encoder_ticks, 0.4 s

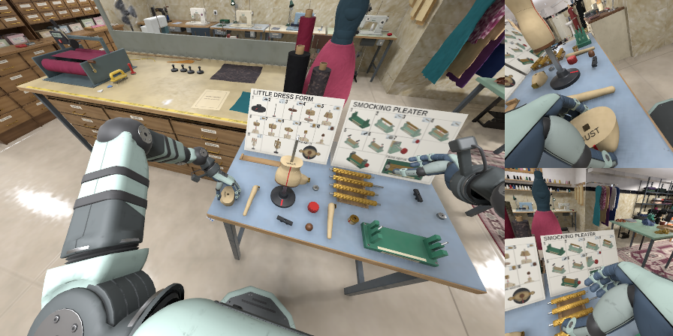R joints 160 65 54 133 70 11 34, 482 -260 319, 50 51 -70, 71 -70 0, 53, tips 13 6 104, 17 72 105, 3 72 105, -11 72 102. L joints 113 28 2 82 -37 -50 -61, 452 214 20, -42 -13 -90, -30 95 0, 55, tips 13 -4 105, 17 -71 105, 3 -72 106, -10 -71 102. Torso joints 734. Base. Head 15 49. Camera 130 20 615, 64 18 -75, 27 -96 0
3868,2788,2664,3557,2842,2178,2435,53,13,6,104,17,72,105,3,72,105,-11,72,102,3329,2363,2072,2978,1625,1476,1351,55,13,-4,105,17,-71,105,3,-72,106,-10,-71,102,734,0,0,2048,2224,2601

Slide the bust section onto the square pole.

3868,2788,2664,3557,2842,2178,2435,53,13,6,104,17,72,105,3,73,105,-11,73,102,3328,2363,2072,2978,1625,1476,1351,35,15,-43,95,17,-49,102,3,-60,103,-10,-66,102,734,0,0,2048,2224,2601
